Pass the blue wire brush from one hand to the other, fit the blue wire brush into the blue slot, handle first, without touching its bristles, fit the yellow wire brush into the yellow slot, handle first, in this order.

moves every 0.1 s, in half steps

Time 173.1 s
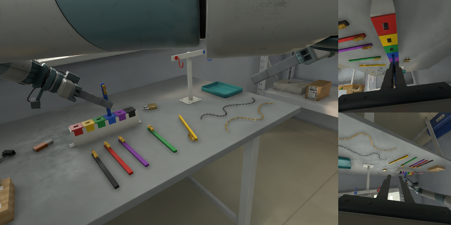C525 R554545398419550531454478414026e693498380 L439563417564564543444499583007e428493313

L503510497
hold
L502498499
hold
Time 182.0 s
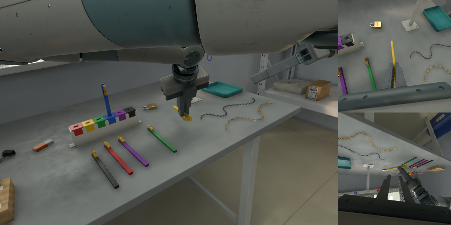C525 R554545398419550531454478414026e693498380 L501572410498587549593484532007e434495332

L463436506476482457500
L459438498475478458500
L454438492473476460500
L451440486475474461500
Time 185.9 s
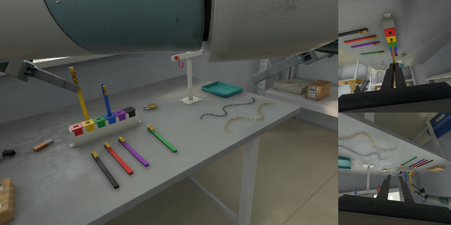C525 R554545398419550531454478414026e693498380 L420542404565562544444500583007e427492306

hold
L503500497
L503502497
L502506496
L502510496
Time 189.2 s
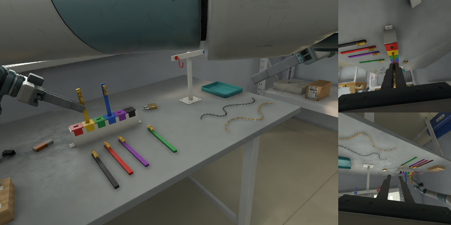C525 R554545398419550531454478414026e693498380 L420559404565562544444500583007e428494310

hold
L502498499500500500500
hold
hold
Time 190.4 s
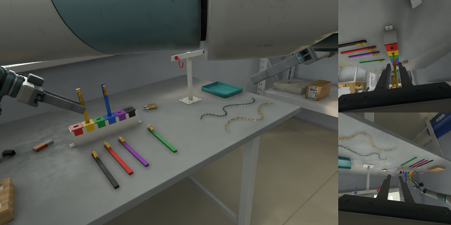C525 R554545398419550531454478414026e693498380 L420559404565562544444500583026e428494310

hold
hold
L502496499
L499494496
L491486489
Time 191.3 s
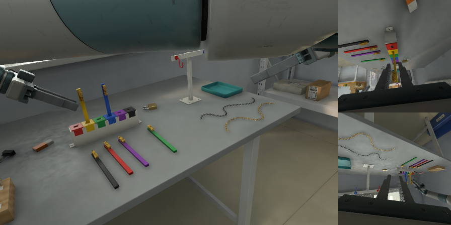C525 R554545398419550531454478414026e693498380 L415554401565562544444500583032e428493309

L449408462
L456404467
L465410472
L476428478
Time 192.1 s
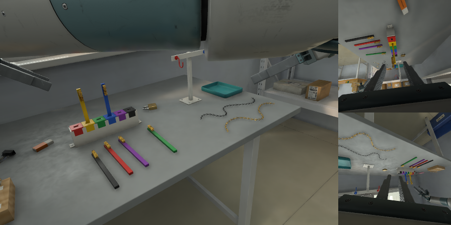C525 R554545398419550531454478414026e693498380 L405534394565562544444500583060e428491311

hold
hold
hold
hold
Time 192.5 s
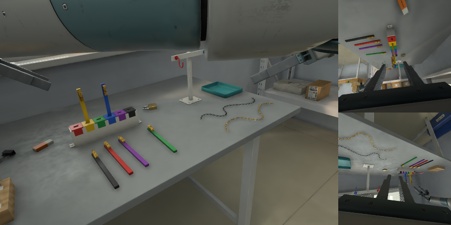C525 R554545398419550531454478414026e693498380 L405534394565562544444500583060e428491311

hold
hold
hold
hold
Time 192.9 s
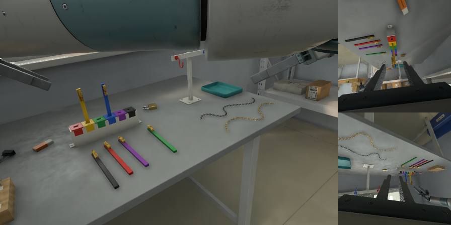C525 R554545398419550531454478414026e693498380 L405534394565562544444500583060e428491311

done
